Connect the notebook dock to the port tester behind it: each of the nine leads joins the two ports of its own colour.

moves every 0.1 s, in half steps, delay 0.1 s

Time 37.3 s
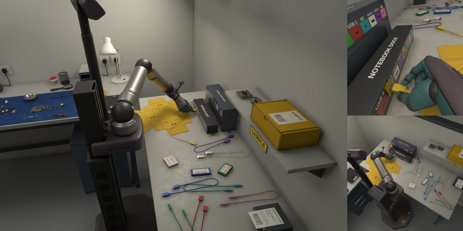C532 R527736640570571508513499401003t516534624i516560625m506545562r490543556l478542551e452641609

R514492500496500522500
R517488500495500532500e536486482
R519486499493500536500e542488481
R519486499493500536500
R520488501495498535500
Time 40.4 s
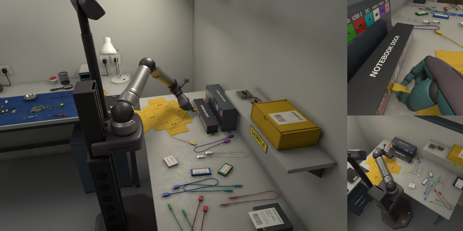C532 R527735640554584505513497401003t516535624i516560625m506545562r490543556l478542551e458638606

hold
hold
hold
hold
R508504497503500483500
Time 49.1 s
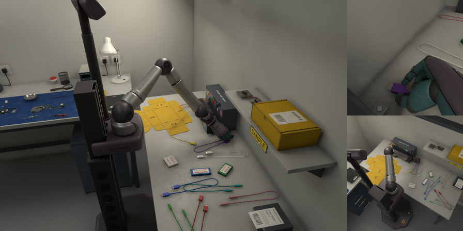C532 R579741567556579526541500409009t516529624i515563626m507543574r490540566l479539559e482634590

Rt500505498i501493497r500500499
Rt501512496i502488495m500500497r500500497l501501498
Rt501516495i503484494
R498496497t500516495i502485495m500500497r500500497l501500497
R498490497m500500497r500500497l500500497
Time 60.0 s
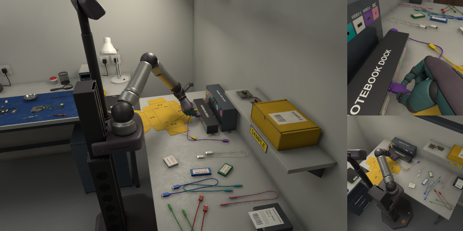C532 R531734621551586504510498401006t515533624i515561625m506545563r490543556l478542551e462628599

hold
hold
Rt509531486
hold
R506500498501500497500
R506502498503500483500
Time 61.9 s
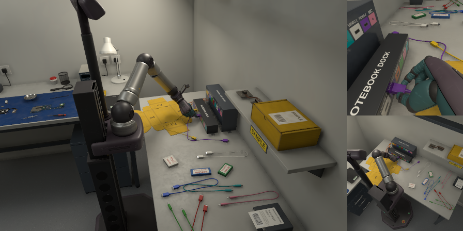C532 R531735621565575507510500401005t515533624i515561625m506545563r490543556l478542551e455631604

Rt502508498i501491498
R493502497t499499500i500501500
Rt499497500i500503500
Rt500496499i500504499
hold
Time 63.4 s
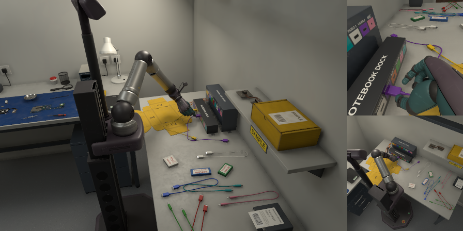C532 R527730620564576508512500401013t515527624i515566625m506544573r490541563l479539558e453625601

R450474488500492507500r500500502
R468484493
Rr500499501
hold
hold
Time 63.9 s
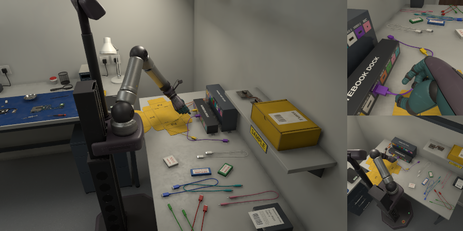C532 R519726619561579511517500401013t515527624i515566625m506544574r490541566l479539559e448618597

hold
R500498493500494500500
R503498486500490500500
R507496475500480500500t500505499i501495499m500500499r500500499l500500499
R513494467500472500500t500499500i500501500m500499500r500501500l500500501
R519492453500462500500m500499500l500500501
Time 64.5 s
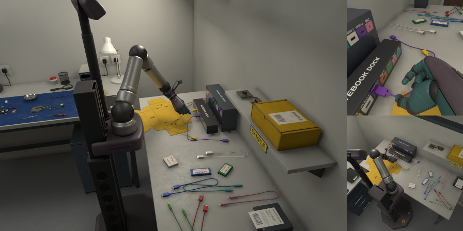C532 R519726617560579514523500403010t516529623i516564625m506544574r490540565l479539559e448616596

R521492446500456500500m500500501r500500501
R523492441500452500500
R523492438500450500500t500499501i500501501e474472476
R523492438500448500500l500500499
R523492438500448500500t500499500i500501500
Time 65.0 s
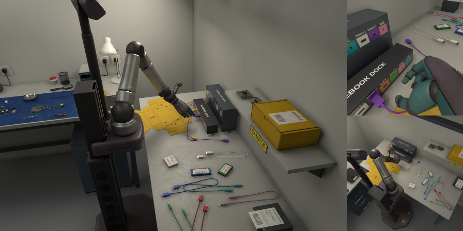C532 R524724608553579532551500414015t515526624i516568626m506543575r490540566l479539560e445609590

R521494439500452500500t500499500
R520496440498454501500e524482474
R520496440498454501500
R523496441498452501500
R524494443501448502500i499500500
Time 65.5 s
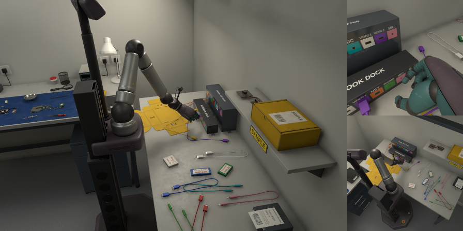C532 R528723597540579546576499435016t515525624i516568625m506544575r490540566l478539559e445606586

R525492444503446501500
R523492445503446501500
R523490445502446499500
R523492445502446499500
R525490444500446500500
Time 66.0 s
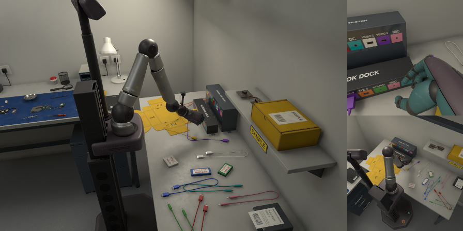C532 R533722586522579557593500465016t515525624i515568625m506544575r490540566l478539559e466600566

R525492441500446500500e560500396
R525492441500448500500e551504402
R525496441500448500500
R524500443500448500500
R524504443500448500500
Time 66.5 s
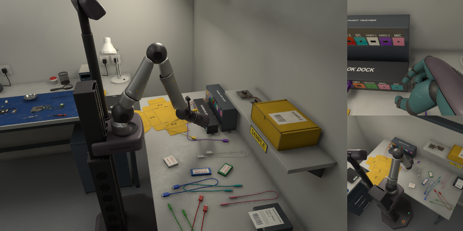C532 R538721576501579561600500499016t515525624i515568625m506544575r490540566l478539559e477600546

R521508442500448500500
R519512443500448500500
R519514443500448500500
R520514445500448500500
R520514445498448501500
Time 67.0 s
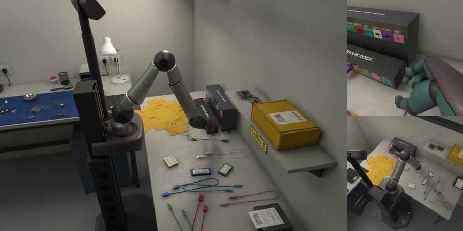C532 R542723565480579558594500533016t515525624i515568625m506544575r490540566l478539559e487606534

R520514445498448501500
R520514445500448500500
R520514445500448500500
R520514445500448500500
R521514446500448500500
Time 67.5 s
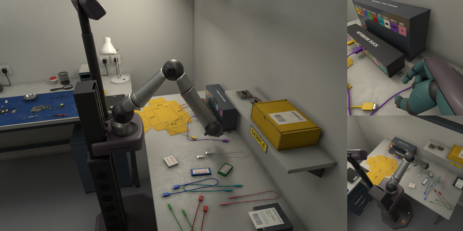C532 R546726554461579547577500563016t515525624i515568625m506544575r490540566l478539559e496615530

R520514448500448500500
R521514446500448500500
R520514448500448500500
R521514449500448500500
R518514449500450500500
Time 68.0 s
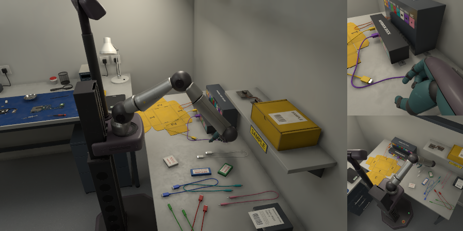C532 R550729543447579531550500586016t515525624i515568625m506544575r490540566l478539559e505628526

R518514449498450501500
R518512449498450501500
R519512453500452500500
R517510457500456500500
R511508466500464500500
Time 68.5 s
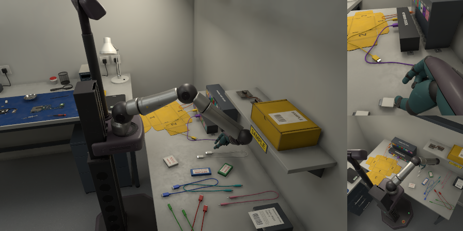C532 R553731533440579511519500598016t515525624i515568625m506544575r490540566l478539559e512643523

R507506475500474500500
R503504486500484500500
hold
R498500497
R499498498
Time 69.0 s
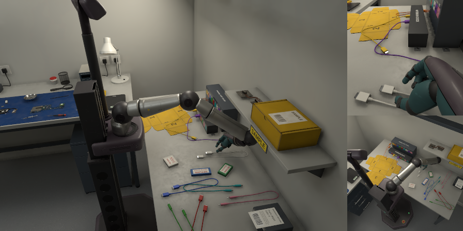C532 R555733529439579502504500600016t515525624i515568625m506544575r490540566l478539559e514652522

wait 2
R489504502500498500500
R477510506500496500500
R460520508500492500500
R449528511500492500500
R454534510500492500500e498488511
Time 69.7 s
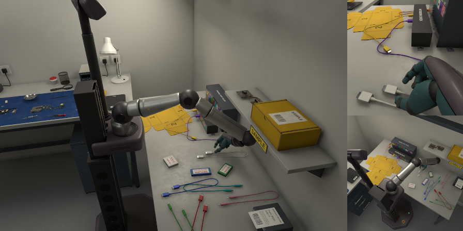C532 R552734529439579501502500600016t515525624i515568625m506544575r490540566l478539559e514651523

R468534507
R483530504
R493522500
R496514501
hold
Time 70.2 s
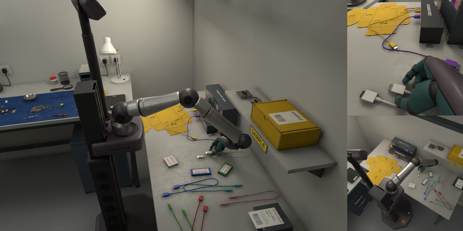C532 R547741530438579499499500600016t515525624i515568625m506544575r490540566l478539559e514650525

hold
Rt499505500i500495500
hold
Rt499505500i500495500
Rt499505500i500495500
Rt499505500i500495500
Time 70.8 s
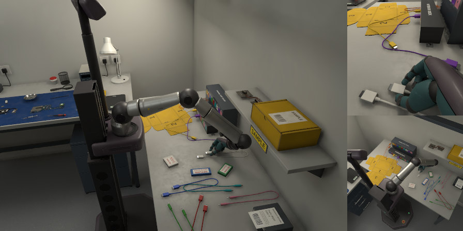C532 R547741530439579499499500600010t516529625i515564626m506544575r490540566l478539559e514651525

Rt499505500i501494500
Rt500504499i501495499m500500499
Rt500510496i502490496m500500497r500500498l501500498
Rt500516494i502485494r500500497
Rt500517494i502485494m500500497r500500497l501501497
R497498499m500500497r500500497
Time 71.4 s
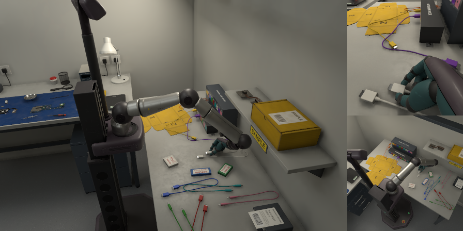C532 R547741530439579499499500600007t516531624i516561625m506544572r490540565l479539558e514651525

R499494498m500500497r500500497l501500498
R499486498m500500497r500500497l500500498
R499478498t500511497i501490497m500500497r500500497l500500498
R497474499t500507498i501493498m500500497r500500497l500500498
R497476499m500500497l500501498
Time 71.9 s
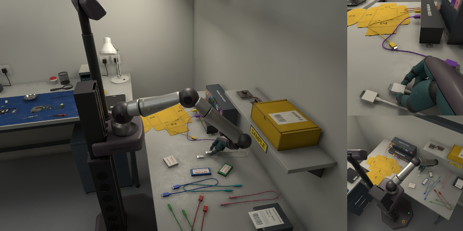C532 R547740530439579499499500600006t515532624i515561625m507544568r490540560l479540554e514650525

R497480499m500500497r500501498
Rt501507498i501493498m500501498
hold
Rr499502499
R498498501
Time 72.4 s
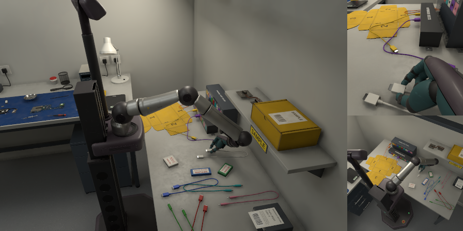C532 R547736530439579499499500600007t516531624i515562625m507545564r490541558l479541552e513647525

hold
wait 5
R491494501501504502500
R483486500499508503500
R467470498501518504500t501507499i501494499m500500501r500500501
R454456497501526509500
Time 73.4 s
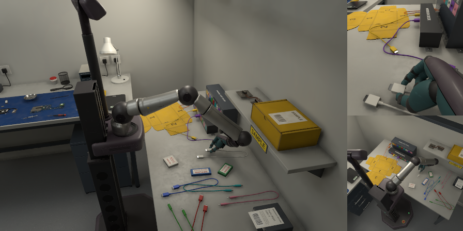C532 R546736530438579500500500600008t516531624i515562625m507545564r490542557l479541552e513646525

R439440496502536511500t501506499
R429430495502542513500i501493498l500500501
R421422494503546515500
R418420493504548517500e442400482
R416420494506550515500
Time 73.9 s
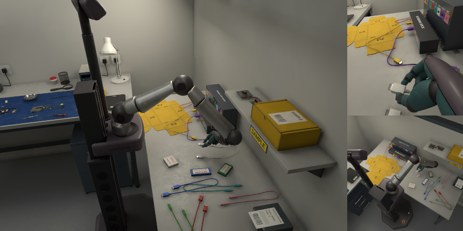C532 R535725530435574515523500597007t516531625i516562626m507545565r490542558l478541553e506631524

R419420495507550514500
R422418500507550514500
R431416506509548513500
R444412517509548513500
R455408526511548512500
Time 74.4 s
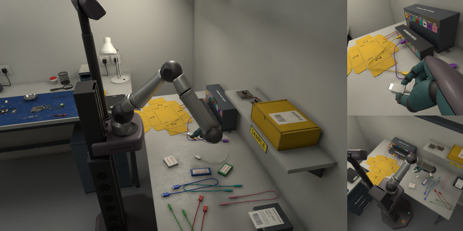C532 R520709531437566540554500584007t516531625i516562626m507545565r490542558l478541553e493612522

R466404535511550512500
R472402541512550511500
R475402544512550511500
R477400547514548510500
R477402547516548509500
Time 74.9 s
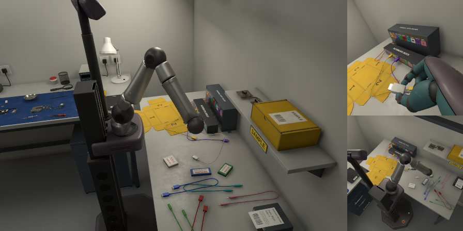C532 R513690538450558564579500562007t516531625i516562626m507545565r490542558l478541553e475597525

R477402547516548509500
R479412554516548506500
R480424560516550506500
R484446572515550504500
R487468584517550503500
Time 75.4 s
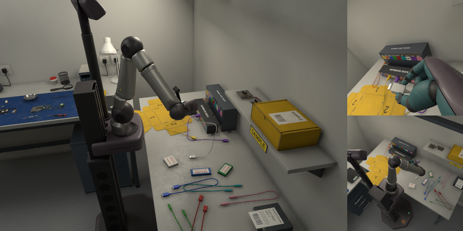C532 R510672549472549583594500533007t516531625i516562626m507545565r490542558l478541553e449586530

R491488596516548501500
R491502603513548501500
R492510605507548500500t501507498i501492498m500499501
R492514605500548500500t501509497i501491497m500499500r500500499l500500499
R493516592496542501500t501511497i501489497m500500499
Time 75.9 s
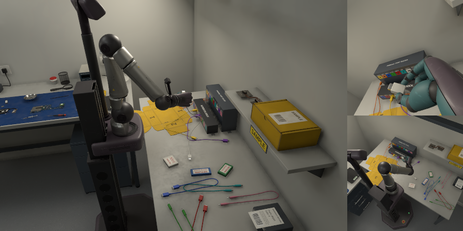C532 R510668568500540592600499500007t516531625i516562626m507545565r490542558l478541553e426584531

R493516578492538503500t501512497i502488496m500501498r500501498l500501498
R493516568491532504500t501513497i502487496
R493518561491530504500t501511497i502489496m500500498
R494522555491528504500t500507498i501493498
R493526551491526504500t500505498i501494498m500500501r500500501l501500501
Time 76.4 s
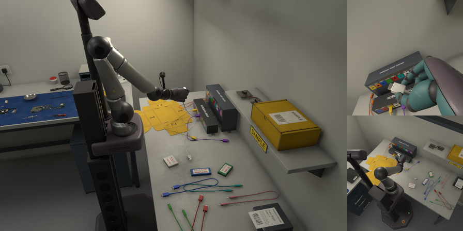C532 R510671584523544587597499475007t516532625i515561625m507545563r490543556l478542551e416585527

R496530547491526504500r500499501l501499501
R496536547489528505500m500500502r500499502
R496544547489530505500m500500502l500499501
R496552547488534508500
R495564552487538509500e648510553
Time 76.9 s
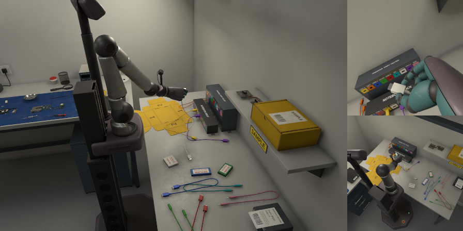C532 R509677594536550579591499459008t516531624i515562625m507545565r490542558l478541552e425584529

R494576558485544510500e672526578
R493584563485548513500
R492588566485550513500
R491588569486550515500
R494590569486550515500
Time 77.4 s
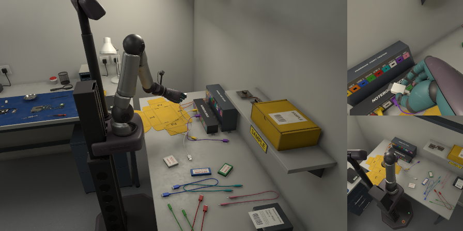C532 R509691606553559561576500435008t516531624i515562625m507545566r490542558l478540553e455589544

R499590566486550515500
R506590561489548515500
R515590557489548515500
R522592553491548516500
R528592548491548516500
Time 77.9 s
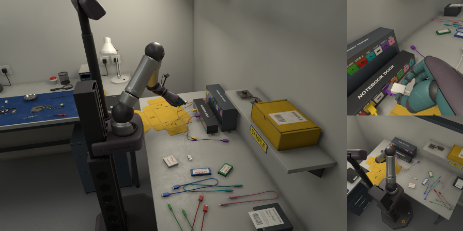C532 R510709618562569536550499414008t516531624i515562625m507545566r490542558l478540553e474607569

R532590546494546516500t501507499
R538584542496540515500
R544578535496532512500
R545566527498522508500t501506499
R546552517499514506500t501507498i501493498
